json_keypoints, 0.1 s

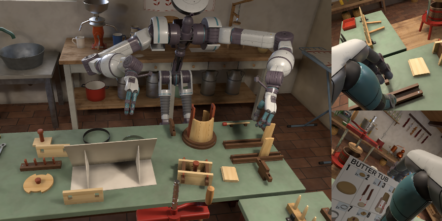R 777 -431 313, 39 -13 -91, 90 -15 40, 119, tips 21 -14 152, 30 130 154, 6 130 155. L 834 253 232, -4 -35 -94, -100 1 4, 33, tips 21 -31 153, 34 -85 155, 9 -85 154. Base. Camera 2053 -515 1121, -83 17 -54, 17 98 5
{"right": {"points": [730.5, -415.2, 422.7, 714.2, -420.8, 285.1, 839.7, -441.2, 341.3], "thumb": [21.4, -13.6, 151.9], "index": [29.9, 129.6, 153.6], "middle": [5.8, 130.3, 154.5]}, "left": {"points": [839.1, 294.9, 344.6, 807.3, 253.1, 233.4, 860.6, 252.8, 231.1], "thumb": [21.5, -31.3, 152.9], "index": [34.1, -84.9, 154.9], "middle": [9.5, -85.1, 154.3]}, "base": [0.0, 0.0, 0.000]}

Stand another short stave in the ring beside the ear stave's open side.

{"right": {"points": [730.4, -415.1, 421.9, 714.0, -420.6, 284.3, 839.5, -441.0, 340.3], "thumb": [21.2, -13.5, 151.9], "index": [30.0, 129.5, 153.6], "middle": [5.7, 130.2, 154.5]}, "left": {"points": [872.4, 333.3, 324.8, 840.9, 292.0, 213.3, 895.2, 292.1, 211.1], "thumb": [21.6, -31.2, 153.0], "index": [34.1, -85.5, 154.9], "middle": [9.5, -85.7, 154.3]}, "base": [0.1, 0.0, 0.000]}
